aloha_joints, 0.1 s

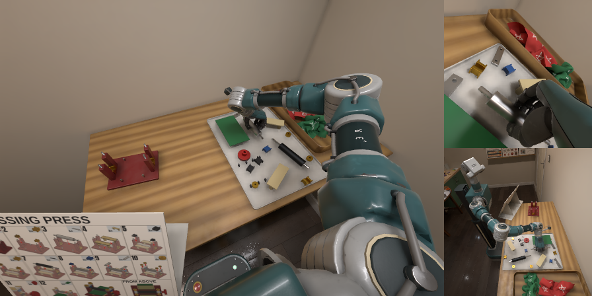R joints 89 50 -114 82 59 -84 122, 586 -383 839, -1 0 -100, 15 -99 0, 23, tips 17 28 124, 20 67 125, 4 66 125, -12 65 122, -28 63 110. Torso joints 675. Base. Head -23 52. Camera 125 -35 1389, 57 -24 -79, -39 -92 0
[1.561, 0.874, -1.983, 1.434, 1.031, -1.466, 2.128, 0.24, 0.017, 0.028, 0.124, 0.020, 0.067, 0.125, 0.004, 0.066, 0.125, -0.012, 0.065, 0.122, -0.028, 0.063, 0.110, 0.675, 0.000, 0.000, 0.000, -0.399, 0.906]

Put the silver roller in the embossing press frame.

[1.646, 0.876, -1.976, 1.543, 1.047, -1.538, 2.109, 0.09, 0.018, 0.055, 0.114, 0.020, 0.052, 0.121, 0.004, 0.057, 0.123, -0.012, 0.061, 0.120, -0.028, 0.064, 0.110, 0.674, 0.000, 0.000, 0.000, -0.399, 0.906]
